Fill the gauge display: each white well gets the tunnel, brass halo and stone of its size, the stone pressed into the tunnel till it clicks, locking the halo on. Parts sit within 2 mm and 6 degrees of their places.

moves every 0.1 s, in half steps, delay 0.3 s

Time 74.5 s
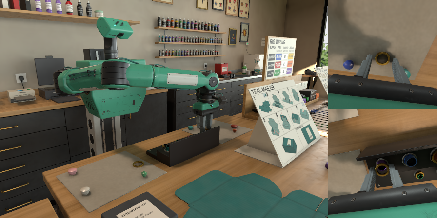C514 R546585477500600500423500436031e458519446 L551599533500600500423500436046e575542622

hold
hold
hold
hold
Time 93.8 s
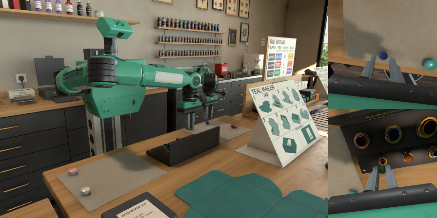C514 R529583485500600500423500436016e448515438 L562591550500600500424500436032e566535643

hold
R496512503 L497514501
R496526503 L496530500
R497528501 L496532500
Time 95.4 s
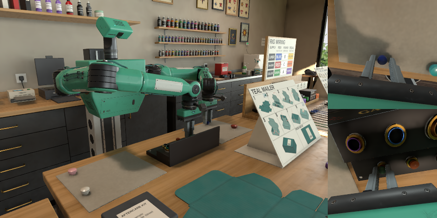C514 R528592485500600500423500436016e449520437 L561597550500600500424500436032e566536642

R497506501
R497500501500500500510 L498498499500500500468
hold
hold
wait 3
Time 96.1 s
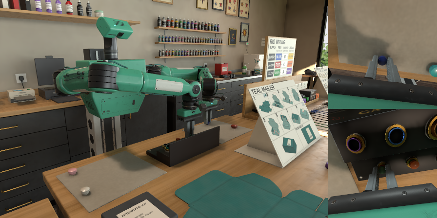C514 R528592485500600500423500436016e449520437 L561597550500600500424500436021e566536642

R496492500 L496492500
R491464495 L492468493
R484438484500500500509e482462492 L485444482
R462436461 L465442455e530502446
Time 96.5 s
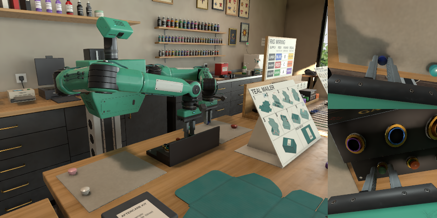C514 R528592485500600500423500436026e449520437 L561597550500600500424500436021e566536642

R440452439 L449456431
R428474423 L440474414
R426490420 L438486410
R425496421 L437490412
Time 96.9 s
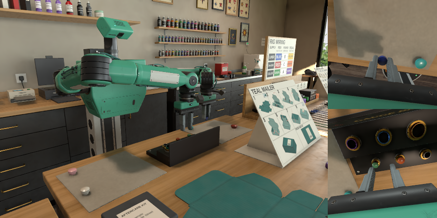C514 R521581477500600500423500436035e440513432 L555587541500600500423500436021e572536632

R425498421 L438492415
R425498421 L438492415e518512377
R423500420 L438492413e510506375
R423500420 L438492413e501504375
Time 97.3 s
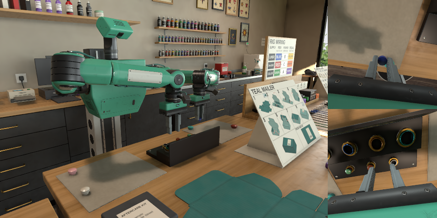C514 R506580460500600500423500436035e421513421 L543585523500600500424500436021e579541607

R423500420e410502477 L436492414e496504376
R423498420e413502484 L436492414
R425498421e411504487 L438492415
R425500421 L438490413
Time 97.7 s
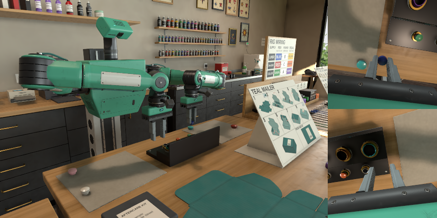C514 R491580443500600500423500436035e402513415 L530583504500600500424500436021e580541580

R425500421 L438490415
R425500421 L438492415
R425498421 L439494416
R426498422e428508506 L443496418
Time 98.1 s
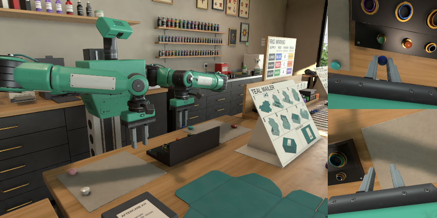C514 R475580426500600500423500436035e382515413 L518582486500600501423501436021e574541556

R426498422e433504509 L446498424
R426500422 L458506440
R427506425 L471512461
R433520431 L486510481
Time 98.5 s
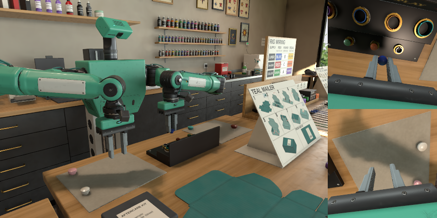C514 R459580409500600500423500436035e366517414 L506581468500600501424501436021e565541537

R443534438
R462544461
R480544482
R493526496
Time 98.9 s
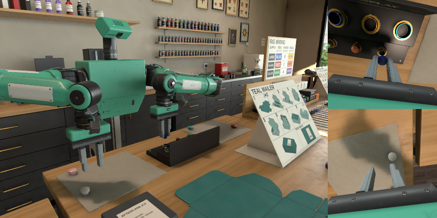C514 R445584393500600500423500436035e355521417 L501583462500600500423500436021e561542531

hold
hold
R501496503
hold
